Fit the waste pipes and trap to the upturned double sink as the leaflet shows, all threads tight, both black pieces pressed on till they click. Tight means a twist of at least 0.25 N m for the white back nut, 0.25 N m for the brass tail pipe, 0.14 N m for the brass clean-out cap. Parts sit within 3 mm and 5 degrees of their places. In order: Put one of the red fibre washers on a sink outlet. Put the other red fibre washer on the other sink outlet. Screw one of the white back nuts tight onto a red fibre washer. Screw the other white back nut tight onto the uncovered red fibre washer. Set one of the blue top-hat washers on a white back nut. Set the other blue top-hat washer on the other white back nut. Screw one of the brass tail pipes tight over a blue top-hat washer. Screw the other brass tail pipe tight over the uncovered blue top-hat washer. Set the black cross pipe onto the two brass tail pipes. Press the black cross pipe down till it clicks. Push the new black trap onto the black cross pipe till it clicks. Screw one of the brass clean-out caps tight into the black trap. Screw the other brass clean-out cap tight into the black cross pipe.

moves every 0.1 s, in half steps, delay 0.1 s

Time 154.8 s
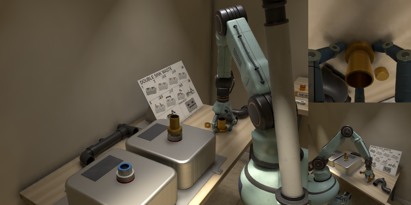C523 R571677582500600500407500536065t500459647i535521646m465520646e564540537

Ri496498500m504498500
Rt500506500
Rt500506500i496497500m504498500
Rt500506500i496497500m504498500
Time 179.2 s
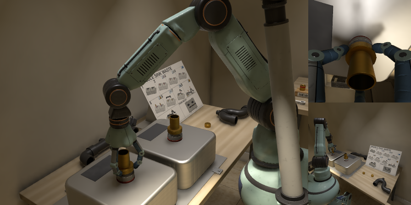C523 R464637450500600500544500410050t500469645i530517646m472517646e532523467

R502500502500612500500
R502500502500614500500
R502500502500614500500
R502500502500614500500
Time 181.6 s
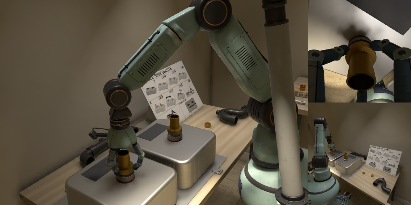C523 R464637449500600500563500578049t500469645i533510645m477523645e532523467

R502500500500506500500t501528487i453496476m526464477
Rt501528487i452497476m526463477
R500500500500504500500t501522491i460495482m524470483
R502500500500492500500t500508498i487497497m509491497
R502500500500482500500t500499500i502498500m500501500
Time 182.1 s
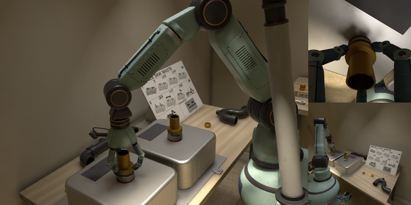C523 R464637449500600500562500579049t500469645i532513646m476523645e533523467

R500500500500488500500t500497500i504499500m498502500
Rt500496500i505500500m497504500
R500500500t500493500i505504500m491502500
Rt500493501i503507501m490499501
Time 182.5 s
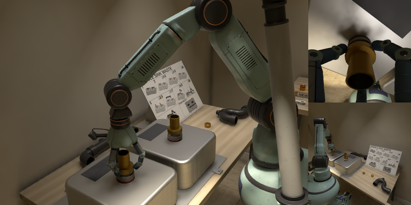C523 R465637449500600500555500583056t500465646i535513646m474524646e533523467

Ri500506501m492497501
R500498500m496497501
R500488500i499502500
R500476500
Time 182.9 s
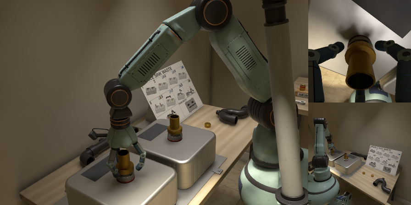C523 R465637449500600500556500583068t500458647i537520647m464522647e533523468

R500458500
R500444500m500499500
R502432500
R499426504t500494500i505503500m495502500
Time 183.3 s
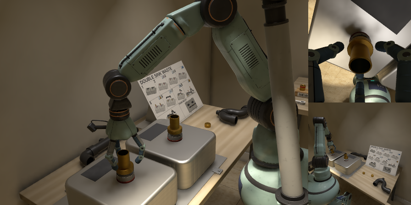C523 R465629449500600500556500583068t500458647i537521647m464522647e537521468

R494442521500496500500t500490500i508505500m491505500
R487462544502492500500
R478484577504480503500
R472504605504468503500
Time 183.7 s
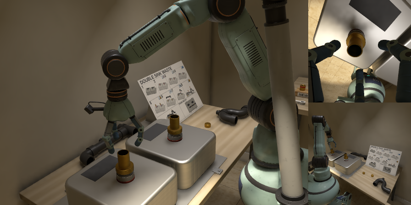C523 R463615457499600501551500586085t500449647i543525647m456525647e542518472

R468518616505456505500
R467526618509446506500
R467532620511442506500
R467538622511440506500
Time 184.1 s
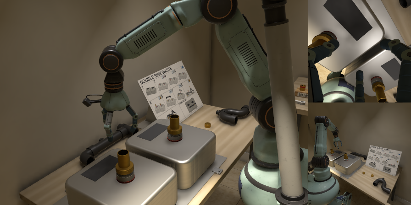C523 R455619482495600503518498598087t500448647i544525647m455526647e537521478

R467542618513440505500
R466544615515440505500
R466548614513440505500
R466550615515440505500
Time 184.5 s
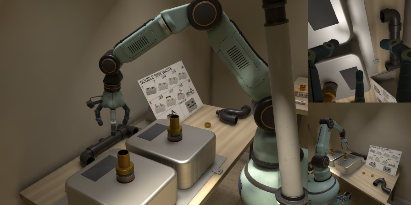C523 R448628508489599508474489596087t500448647i544525647m455526647e529528486

R466554614516442503500
R467556612516444501500
R465562607516446501500
R466568605516452501500
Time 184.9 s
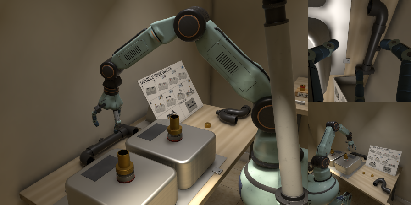C523 R441638529484598511440481578087t500448647i544525647m455526647e522536494

R467572591512466502500
R470572574508480502500
R478560545
R486544518
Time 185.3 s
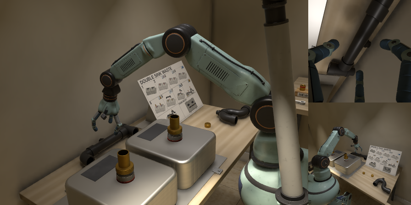C523 R434654550481597514422476557087t500448647i544525647m455526647e514551504

R493522503502500502500
R498508500
hold
hold
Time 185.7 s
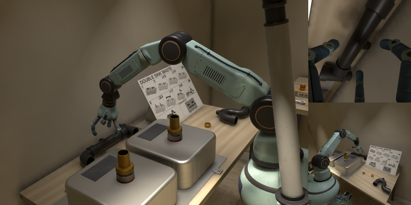C523 R432659552479597515421474556087t500448647i544525647m455526647e512556506

hold
R493516503
R489534506500500498500t500505500i496498500m504498500
R486550507
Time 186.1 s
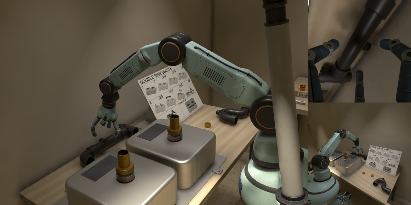C523 R432662553480597515421475556087t500449647i544525647m455526647e511557507

R488556510t500505500i496498500m504498500
R490546508t500501500i499500500m501499500
R495526505t500507499i491495498m509494498
R498512502t500502500i498499500m502498500
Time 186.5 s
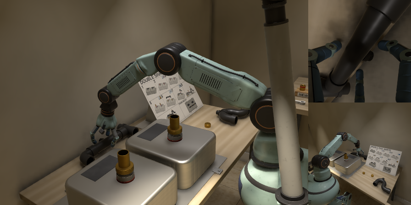C523 R429673554481597515421475556076t500454646i540523647m460523647e507567509

Rt500508499i491494498m509495498
Rt500498501i502501501m498502501
Rt500505500i496497500m505498500
Rt500505501
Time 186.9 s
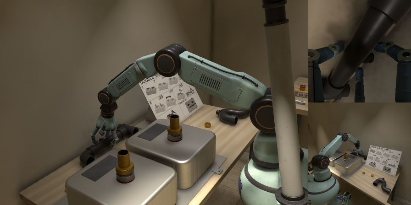C523 R429673555480597515421475556067t500458647i536520646m464521646e507567509

Rt500510498i488493497m512493497
Rt500504500i497498500m503498500
Rt500499500i497498501m503498501
Ri498498501m497501501
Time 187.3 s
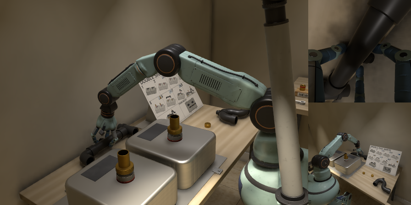C523 R429673555480597515421475556055t500462647i530517647m470518646e507567509

hold
Rt500508499i492495498m508495498
Rt500522493i477487489m525485489
Rt500533486i465479478m538478478
Rt500534484i466478476m534478477
